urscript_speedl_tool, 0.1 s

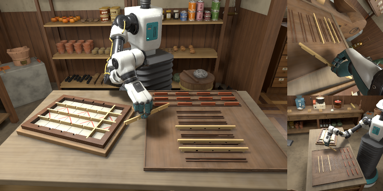R -14 458 653, -3 100 2, 65 3 -76, 1, tips 15 40 124, 21 56 125, 4 55 124, -9 38 59, -21 38 55. Base. Camera 531, -1 50 87, 100 3 0

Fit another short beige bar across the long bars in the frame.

speedl(in_tool([-0.164, -0.145, 0.007, 0.04, -0.02, -0.76]), a=5)
rq_move(255)
set_thumb([0.000, 0.000, 0.000])
set_index([0.000, 0.000, 0.000])
set_middle([0.000, 0.000, 0.000])
set_ring([0.000, 0.000, 0.000])
set_little([0.000, 0.000, 0.000])
set_base([0.000, 0.000, 0.00])
